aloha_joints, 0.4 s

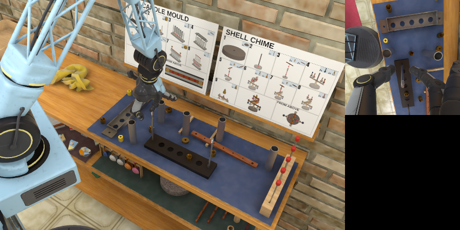R joints 4 32 16 131 -3 17 1, 544 124 177, -1 13 -99, 98 21 2, 35, tips 0 -30 176, 30 124 158, 0 28 178, -30 124 158. Torso joints 593. Camera 79 -702 1078, 42 58 -70, 82 -57 1
[0.062, 0.558, 0.281, 2.279, -0.055, 0.299, 0.017, 0.23, 0.000, -0.030, 0.176, 0.030, 0.124, 0.158, 0.000, 0.028, 0.178, -0.030, 0.124, 0.158, 0.593]

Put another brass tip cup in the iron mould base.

[-0.004, 0.623, 0.387, 2.271, -0.070, 0.287, -0.040, 0.23, 0.000, -0.030, 0.176, 0.030, 0.125, 0.157, 0.000, 0.028, 0.178, -0.030, 0.125, 0.157, 0.593]
